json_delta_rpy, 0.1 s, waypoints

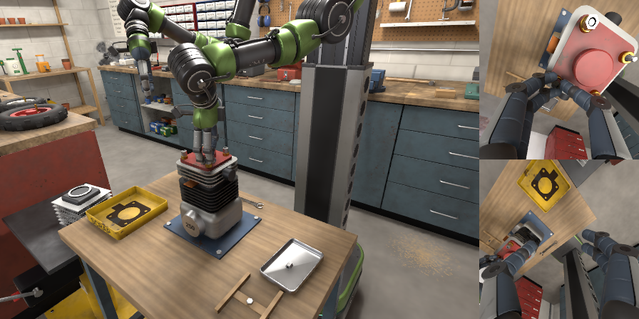R 535 -334 385, 0 0 -100, -59 -81 0, 70, tips 0 -45 145, 12 43 147, -12 43 146. L 582 -56 253, 1 -5 -100, -93 -38 1, 0, tips 0 8 144, 12 -11 147, -12 -2 144. Base. Camera 1027 395 549, -71 -56 -44, -61 79 -4

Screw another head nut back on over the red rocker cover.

{"right": {"position": {"x": 0.2, "y": 0.2, "z": -0.7}, "rotation": {"roll": 0.0, "pitch": 0.0, "yaw": 0.5}, "thumb": {"thumb_x": 0.0, "thumb_y": -0.1, "thumb_z": 0.0}, "index": {"index_x": 0.0, "index_y": 0.4, "index_z": 0.0}, "middle": {"middle_x": 0.0, "middle_y": 0.4, "middle_z": 0.0}}, "left": {"position": {"x": 2.4, "y": -0.5, "z": 1.6}, "rotation": {"roll": 0.2, "pitch": -0.4, "yaw": 3.5}, "thumb": {"thumb_x": 0.0, "thumb_y": 2.0, "thumb_z": 0.0}, "index": {"index_x": 0.0, "index_y": -1.0, "index_z": 0.0}, "middle": {"middle_x": 0.0, "middle_y": -1.0, "middle_z": 0.0}}, "base": {"forward": 0.1, "left": -0.2, "turn_left": 0.0}}
